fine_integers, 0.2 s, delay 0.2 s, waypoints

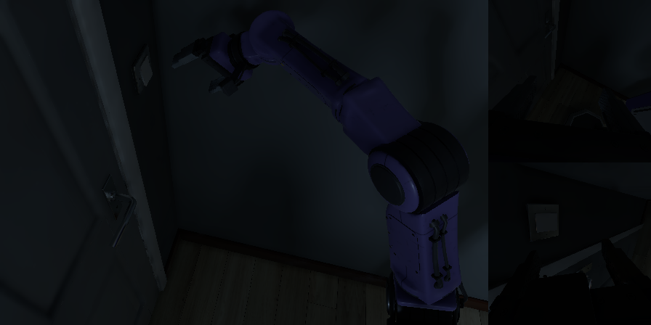R 557 -594 1241, 71 -13 -69, -70 -22 -68, 94. L 396 55 1331, 23 -72 -66, -94 -33 3, 94. Camera 387 -11 1784, 4 -58 -82, -97 -20 10
55706,-59353,124124,-19689,16635,-9517,9400,39642,5523,133056,20312,-14236,8939,9400

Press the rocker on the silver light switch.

done
